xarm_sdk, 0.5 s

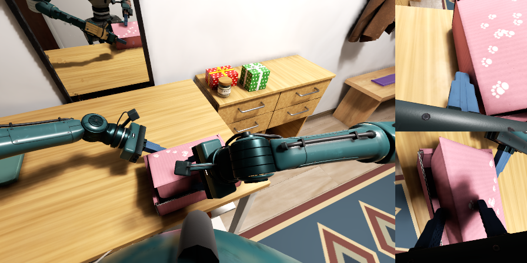R 364 11 912, 38 45 -80, 78 31 55, 52. L 482 110 851, 6 -82 -57, -100 -8 0, 0. Base. Head 0 45. Camera 111 0 1313, 71 0 -71, 0 -100 0
right.set_servo_cartesian([363.8, 11.0, 912.2, 145.8, -13.7, 120.6])
right.set_gripper_position(399)
left.set_servo_cartesian([482.2, 109.6, 850.6, -179.8, -55.2, -85.8])
left.set_gripper_position(0)
base.move(0.0, 0.0, 0.0)
head.move(0.0, 45.0)

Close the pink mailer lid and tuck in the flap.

right.set_servo_cartesian([366.7, 13.1, 911.2, 145.6, -13.0, 120.7])
right.set_gripper_position(389)
left.set_servo_cartesian([482.0, 109.6, 850.6, -179.8, -55.2, -85.9])
left.set_gripper_position(1)
head.move(-0.1, 45.0)
